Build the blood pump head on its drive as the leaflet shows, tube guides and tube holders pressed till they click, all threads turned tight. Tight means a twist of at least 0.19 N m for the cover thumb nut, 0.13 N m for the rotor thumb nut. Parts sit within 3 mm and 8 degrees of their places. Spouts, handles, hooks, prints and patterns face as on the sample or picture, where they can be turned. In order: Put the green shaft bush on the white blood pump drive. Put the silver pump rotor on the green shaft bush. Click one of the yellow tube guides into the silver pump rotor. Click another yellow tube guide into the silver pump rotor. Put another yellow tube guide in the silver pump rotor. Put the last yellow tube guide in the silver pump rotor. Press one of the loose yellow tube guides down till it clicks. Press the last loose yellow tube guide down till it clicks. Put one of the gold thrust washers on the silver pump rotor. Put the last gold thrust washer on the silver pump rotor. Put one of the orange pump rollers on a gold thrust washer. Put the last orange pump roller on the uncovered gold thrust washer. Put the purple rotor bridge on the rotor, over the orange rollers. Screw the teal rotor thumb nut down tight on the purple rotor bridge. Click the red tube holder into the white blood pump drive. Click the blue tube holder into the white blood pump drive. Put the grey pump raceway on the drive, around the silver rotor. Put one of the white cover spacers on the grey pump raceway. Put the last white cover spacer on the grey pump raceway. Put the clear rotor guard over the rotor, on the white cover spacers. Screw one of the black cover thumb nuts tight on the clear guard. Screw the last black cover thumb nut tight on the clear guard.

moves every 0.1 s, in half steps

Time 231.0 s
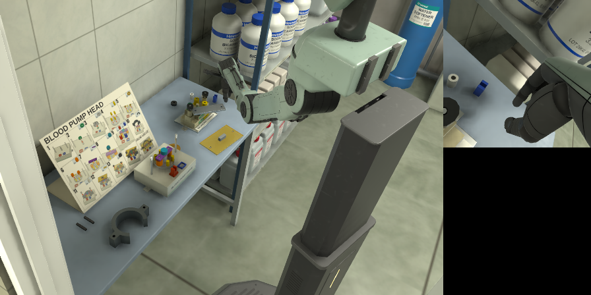C543 R536792655500600500536500593011t520535648i521578650m508553589r487548579e552721543

B501500500
B509500500
B522500500
R496504505 B534500500
B539500500
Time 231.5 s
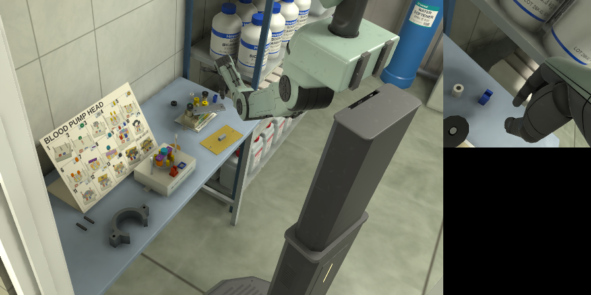C543 R531791661499600501536500593011t520535648i521578650m508553589r487548579e546721549

B536500501
B526500501
B511500500
hold
hold
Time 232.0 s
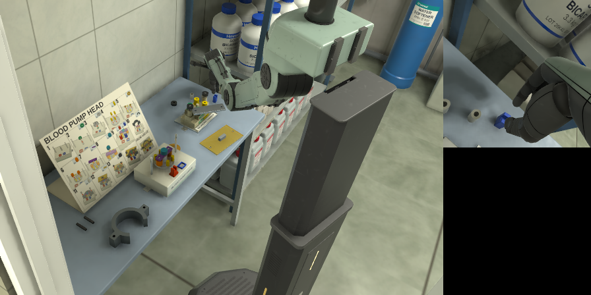C543 R522792670500600500536500593011t520535648i521578650m508553589r487548579e538721558

hold
hold
hold
hold
hold
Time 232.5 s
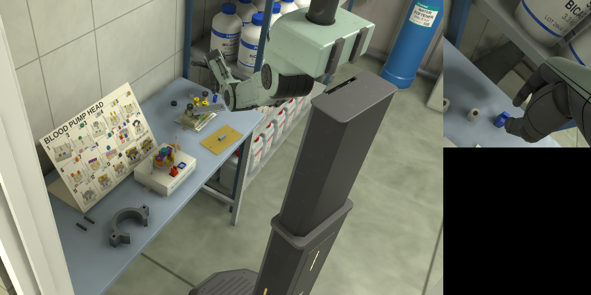C543 R522793670500600500536500593011t520535648i521578650m508553589r487548579e538721558

hold
hold
R497514503t500497500i499503500
R497524503t500496500i499504500
R499516502
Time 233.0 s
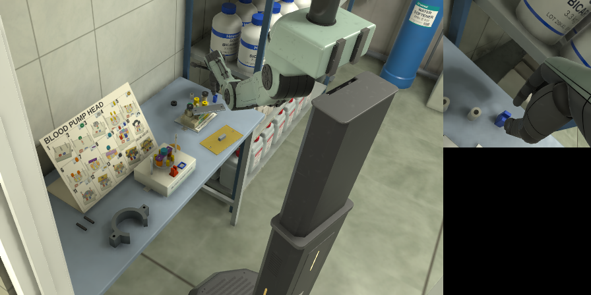C543 R522795670500600500536500593015t520533648i520580650m508553589r487548579e538720559

hold
hold
hold
R501510498498500499500
R503520500
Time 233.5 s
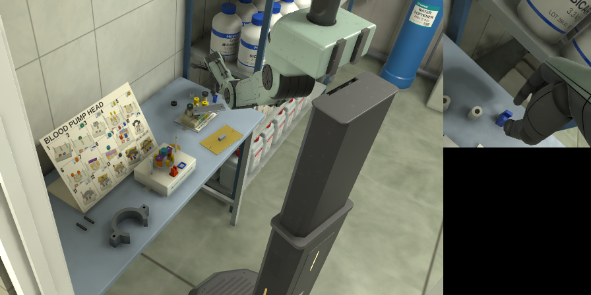C543 R522796670500600500536500593017t520531648i520581650m508553589r487548579e538719559

R503524500
R500524500
R498522499
R498516499
R500508500
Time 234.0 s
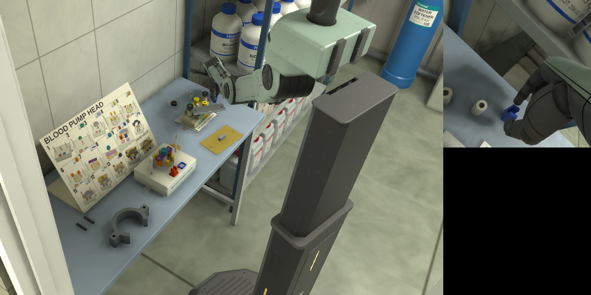C543 R522803670500600499536500593017t520531648i520581650m508553589r487548579e537716562

hold
hold
Rt500501500i500499500
Rt500504500i500496500
hold
Rt500504500i501496500
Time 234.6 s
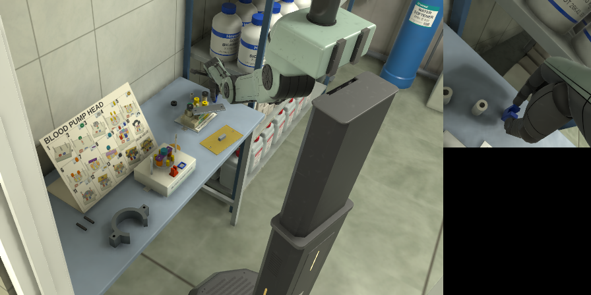C543 R522803670500600500536500593012t520535648i520578650m508553589r487548579e537716562

Rt500503500i501496500
Rt500503500i501496500
Rt500503500i500496500
Rt500501500i500498500
Rt501506498i501493498m500500498r500501498
Rt501512496i502488496m500500496r500500496
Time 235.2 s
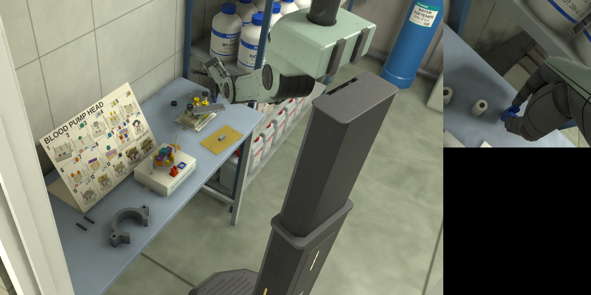C543 R522803670500600500536500593008t520537648i521575650m508553589r487548579e537716562

R500498500t501514496i502487495
R500480500t501514496i502487496m500500496r500500497
R500460500m500500496r500500497
R498442496m500500496r500500497
R496432489500502500500m500500496r500501497
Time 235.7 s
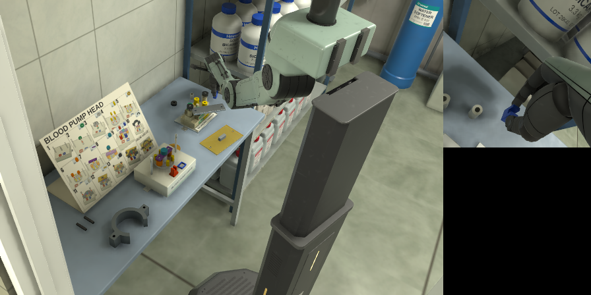C543 R522795670500600500536500593007t519538648i522574650m508553582r487548573e538720558

R493426484m500500496r500501497
R486422476500502500500
R480424462498502499500m500500497r500501497
R471430447498504499500
R467440436
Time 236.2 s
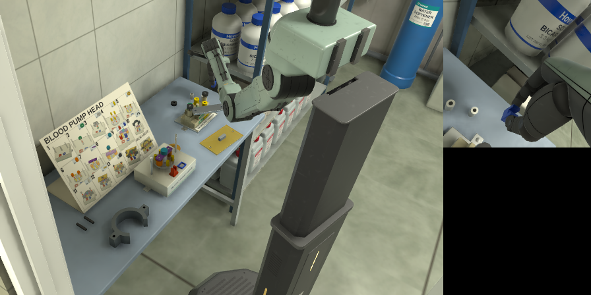C543 R518774661500600501539499592007t519538648i522574650m509553577r487550569e537728550

R462456427498502499500m500501499r500502499
R464472428
R469488443497502500500
R480498462
R491500482
